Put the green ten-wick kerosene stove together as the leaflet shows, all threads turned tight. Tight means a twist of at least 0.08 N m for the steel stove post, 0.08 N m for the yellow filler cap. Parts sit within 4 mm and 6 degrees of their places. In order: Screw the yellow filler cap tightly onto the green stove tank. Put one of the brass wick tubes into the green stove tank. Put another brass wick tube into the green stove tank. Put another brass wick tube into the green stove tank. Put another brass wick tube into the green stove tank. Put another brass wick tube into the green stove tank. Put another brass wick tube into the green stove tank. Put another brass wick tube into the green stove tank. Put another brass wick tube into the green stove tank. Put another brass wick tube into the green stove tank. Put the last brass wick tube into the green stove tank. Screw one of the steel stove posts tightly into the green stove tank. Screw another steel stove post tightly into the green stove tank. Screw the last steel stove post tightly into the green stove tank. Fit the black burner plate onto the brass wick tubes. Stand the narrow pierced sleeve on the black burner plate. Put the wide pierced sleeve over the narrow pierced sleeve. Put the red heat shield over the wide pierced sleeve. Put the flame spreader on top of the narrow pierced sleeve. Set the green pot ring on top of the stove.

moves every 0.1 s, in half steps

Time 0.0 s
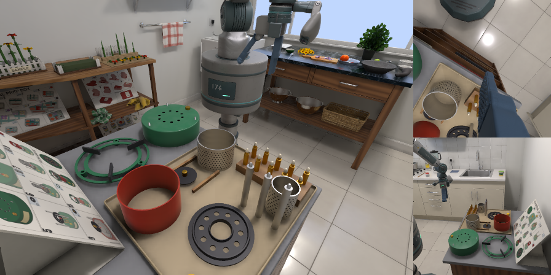C535 R554552420500600500591500458090e541425490

R498498502
B501503500
B505509500
B509519500
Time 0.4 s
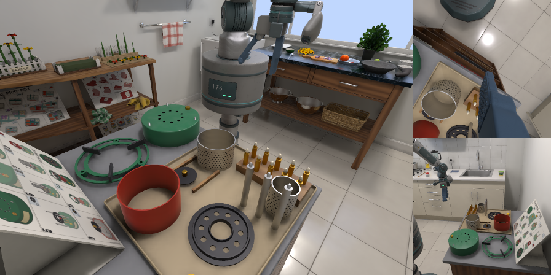C535 R555552418500600500591500458090e542425489

B514529500
B519538501
R504498501 B523545501
B526552501
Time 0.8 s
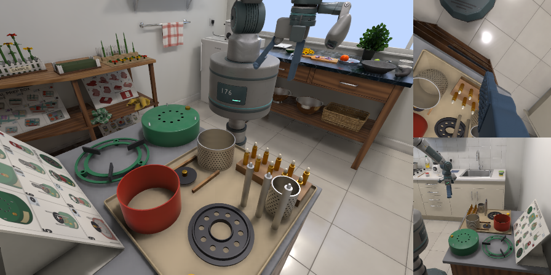C535 R566552404500600500591500458090e552425476

B528557500
B530561500
B531564501
B531565501
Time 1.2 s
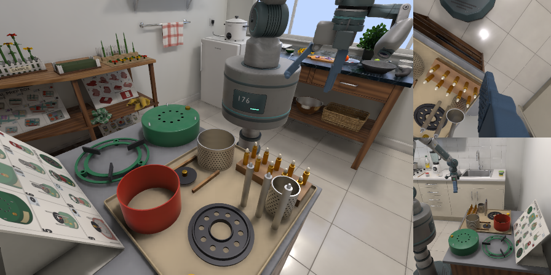C535 R582552385500600500591500458090e569425455

B531563501
B530560501
B528557501
B525552500
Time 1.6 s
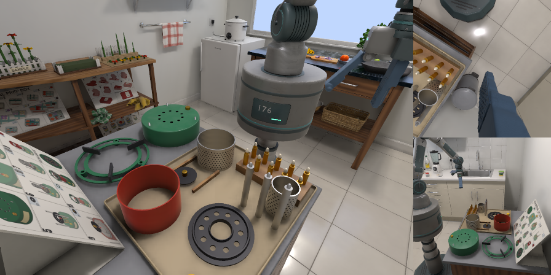C535 R602552361500600500591500458090e587425433

B522545500
B518536500
B514527501
B509518500
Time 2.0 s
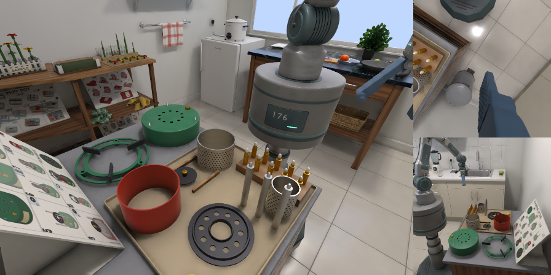C535 R612552348500600500591500459090e598425420

hold
hold
hold
hold
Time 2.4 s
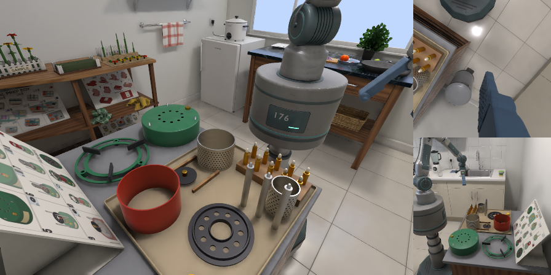C535 R612552348500600500591500458090e599425418

hold
hold
hold
hold
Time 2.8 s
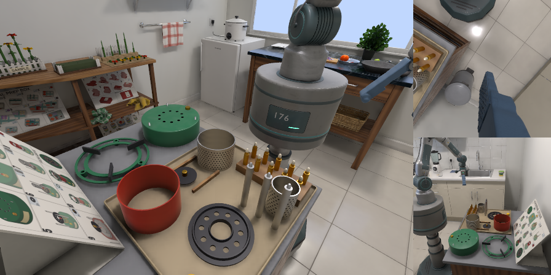C535 R612552348500600500591500458090e599425418

R485504495
R466512484500502500500
R439522471500504500500
R420530459500506500500
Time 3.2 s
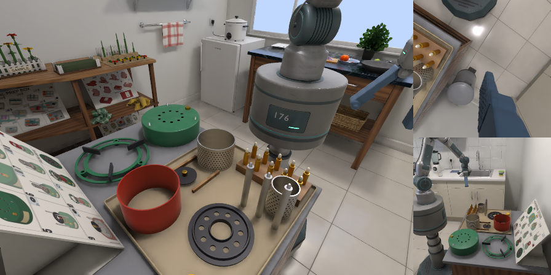C535 R604556343500600501590500457090e597427414

R407536455500508500500
R405538454498508500500
R405536454498506500500
R405536454498506502500
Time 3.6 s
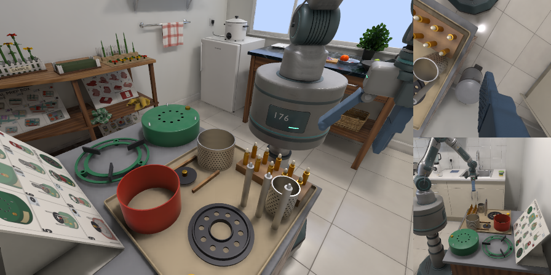C535 R585564333501600501588499452090e590432402

R405536452498506502500
R405538452498506502500
R405536452498506502500
R405536454498506502500
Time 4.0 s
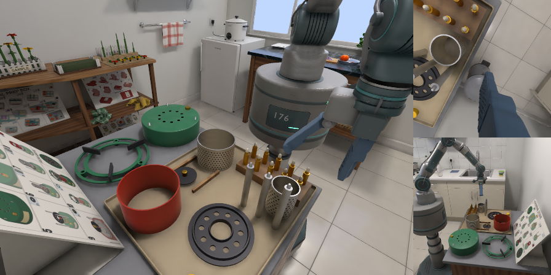C535 R565572322501600501586500448090e580441391

R407536453498506502500
R407538453498508500500
R407538451498508500500
R405536452498506502500
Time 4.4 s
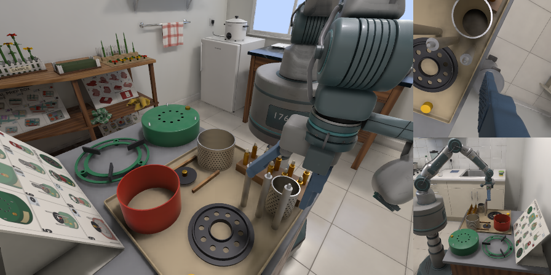C535 R548579313501600501583499444090e569452381

R405536452498506502500
R407536451498506502460
R407538451498506502460
R407538451498506502460
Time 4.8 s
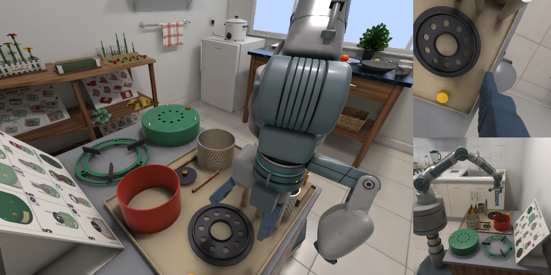C535 R526589302501600501580500440074e559467373

R407538451496508501460
R409538453496508501479
R416546456498506502500
R427554462498504502500
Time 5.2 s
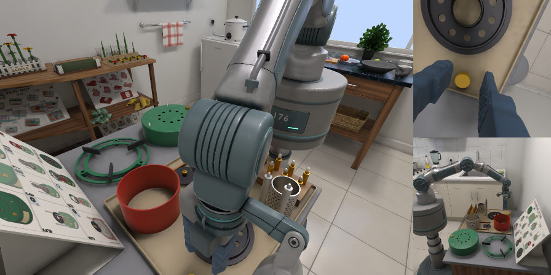C535 R508598292501600501577500437040e548487368

R454554475
R480542490498502502500
R500522498
hold
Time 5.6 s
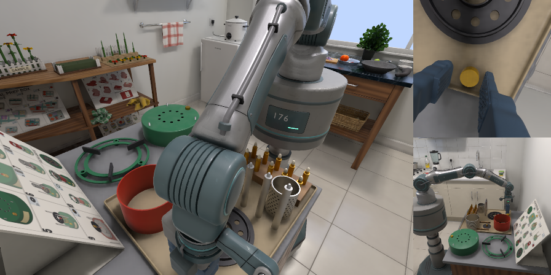C535 R503606289500600500577500436040e545501365

hold
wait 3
R503496504
R503494504
hold
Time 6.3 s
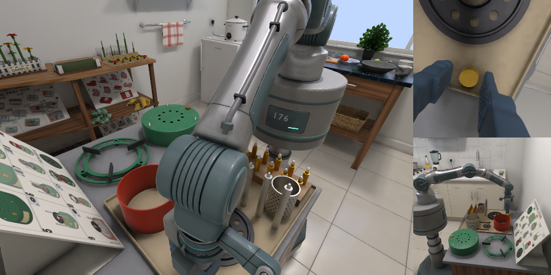C535 R504605289500600500577500436040e545500365

hold
hold
R500504502
R498512502
R498520502
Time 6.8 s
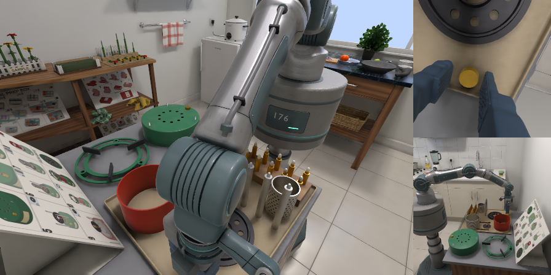C535 R503607289500600500577500436040e545501365

R500522502
R500524502
R499522504
R499518506
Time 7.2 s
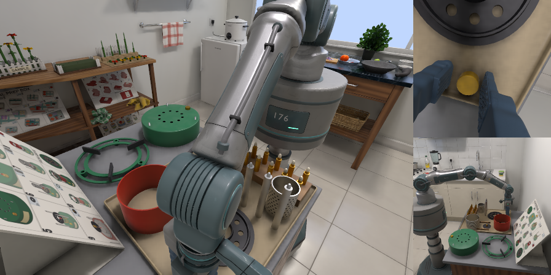C535 R503612289500600500577500436040e544506365

R499510504498500500480
hold
hold
hold
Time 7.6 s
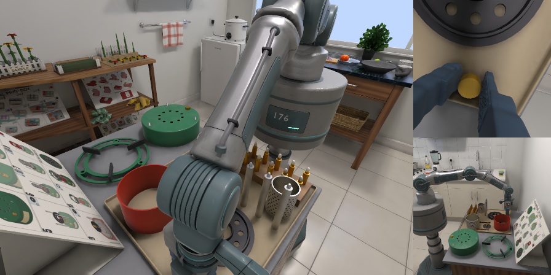C535 R503613290500600499577500436028e544506365

R501500504
R501486504
R501464504
R501426504
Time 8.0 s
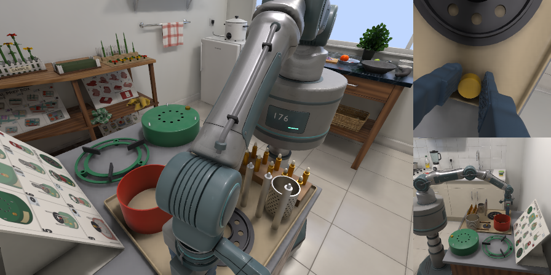C535 R503611290500600500577500436028e544503365

R502400508500498500500
R498400533502488500500
R496418560502476500500
R491446586502468498500
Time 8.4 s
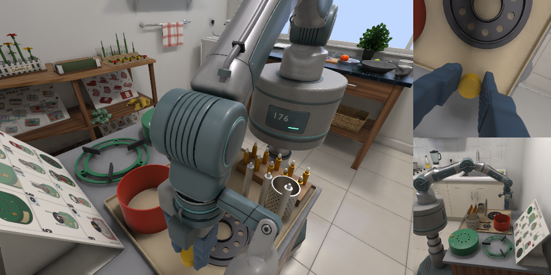C535 R502592296499600499582500443028e545485370

R489468598502464498500
R490488602502462500500
R490494602502460500500
R490496602502460500500
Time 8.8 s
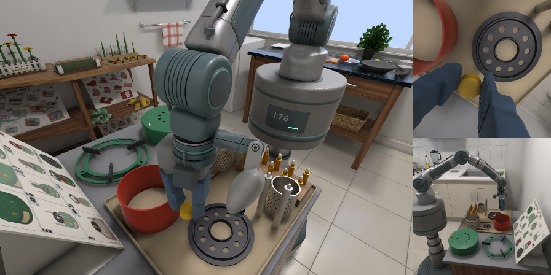C535 R499589316500600499594500467028e543469381

R490494602502462500500
R490494602502462500500
R490496602502460500500
R490496602500460500500
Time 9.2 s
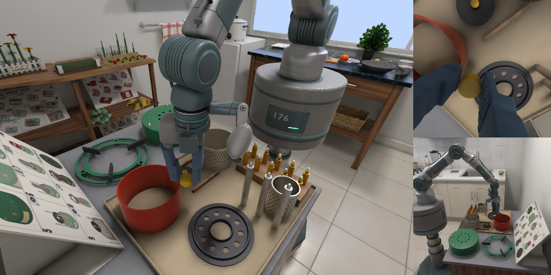C535 R497588337500600500600500495028e541459391

R490496602500462500500
R490494602502462500500
R490496600502460502500
R490496600502460502500
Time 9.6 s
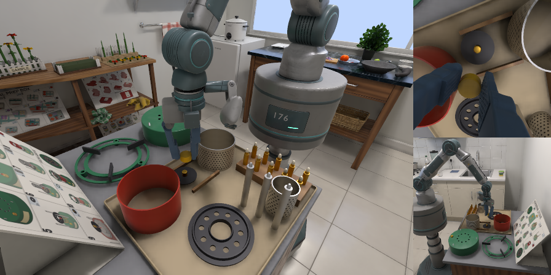C535 R494588357500600499597500523028e539451401

R492496602502462500500
R490494600502462500500
R490496600502462500500
R492496602502460502500
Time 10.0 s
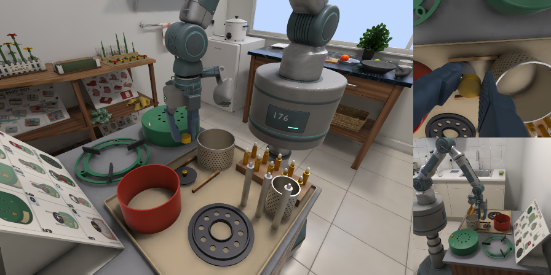C535 R492588375500600499589500546028e536446412

R492496602502460502500
R492494602502460500500
R490496600502462500500
R490496600500462500500
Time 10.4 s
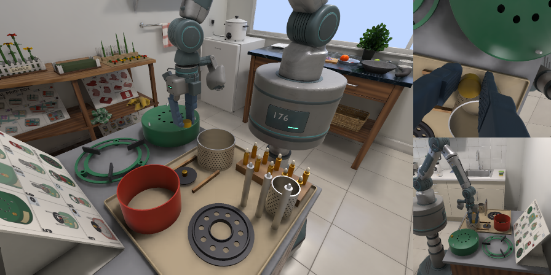C535 R489587396501600500572500569028e534443423

R490496600500462502500
R490496600502460502500
R492496602502460500500
R490496600502460500500
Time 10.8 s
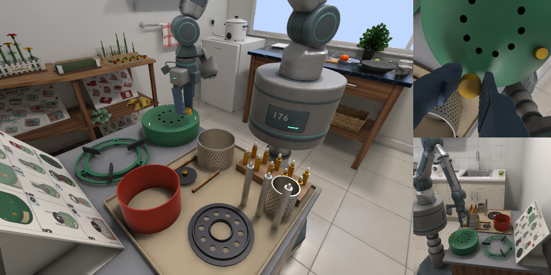C535 R487587417500600499550500587028e532441434

R490496602502462502500
R490496600502462502500
R490498594502464502500
R493512569502474500500
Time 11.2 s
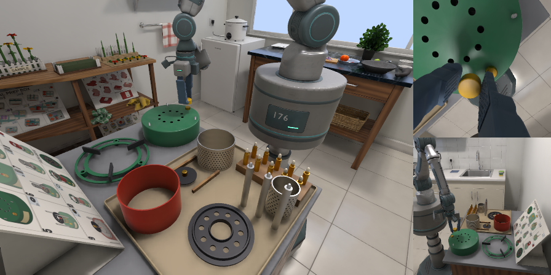C535 R484587440500600499521501598028e531440446

R498522539502484500500
R501518514
hold
hold
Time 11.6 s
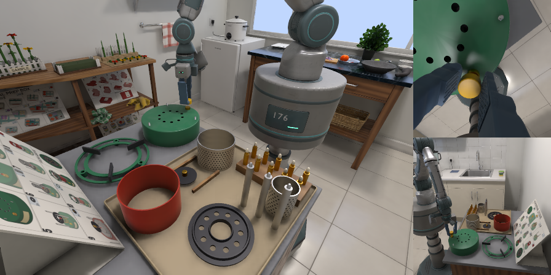C535 R483591445501600500514500599028e528442448

hold
R498500502
R495502505
R497508505
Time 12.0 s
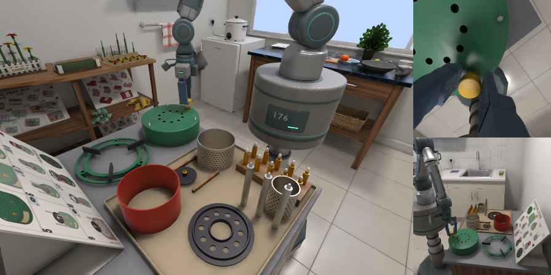C535 R483591445501600500514500599028e527443448

R500510502
R502512502500500502500
R502510502
R504508501
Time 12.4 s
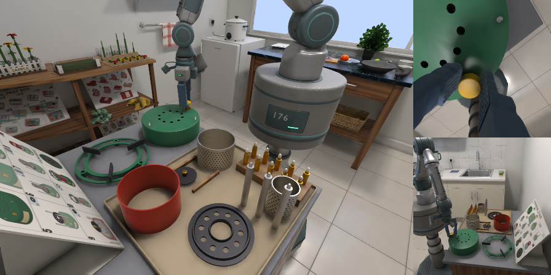C535 R482593446500600500514500599028e525444448

R502506500
hold
R502500502
hold
